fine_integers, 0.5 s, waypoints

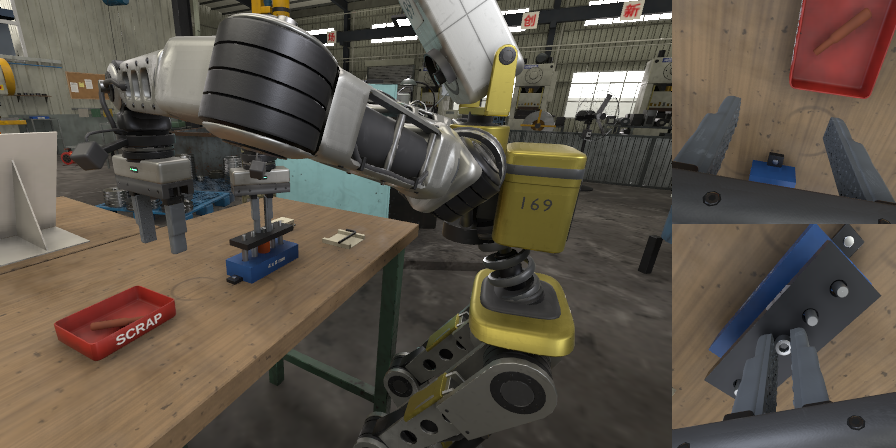R 425 152 942, 0 0 -100, 67 74 0, 12. L 433 382 991, 0 0 -100, 99 -12 0, 64. Base. Camera 4 704 1181, 39 -86 -32, -91 -42 2
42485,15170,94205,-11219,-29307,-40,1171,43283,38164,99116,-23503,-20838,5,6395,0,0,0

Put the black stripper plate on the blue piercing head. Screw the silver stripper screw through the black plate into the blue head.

42558,15149,94245,-18622,-25309,23,2671,43309,38153,99129,-23502,-20841,9,6394,-19,-8,0
